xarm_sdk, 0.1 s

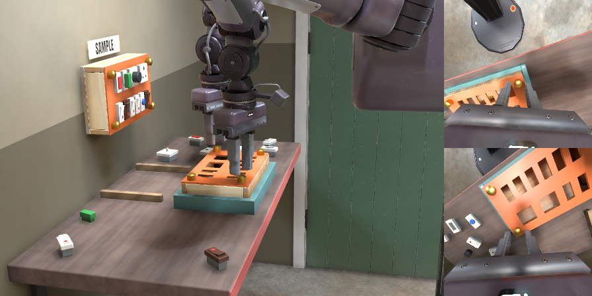R 448 -95 91, 0 0 -100, 43 90 0, 30. L 343 101 90, 0 0 -100, 39 92 -1, 30. Base. Camera 98 1119 432, 26 -92 -28, -96 -26 -3
right.set_servo_cartesian([448.0, -94.6, 91.0, -179.8, -0.1, 154.4])
right.set_gripper_position(234)
left.set_servo_cartesian([343.1, 100.7, 90.1, -179.7, -0.2, 156.9])
left.set_gripper_position(234)
base.move(0.0, 0.0, 0.0)

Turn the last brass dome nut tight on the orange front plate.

right.set_servo_cartesian([449.1, -94.4, 88.4, -179.8, -0.1, 154.3])
left.set_servo_cartesian([343.3, 100.3, 88.5, -179.7, -0.2, 156.8])
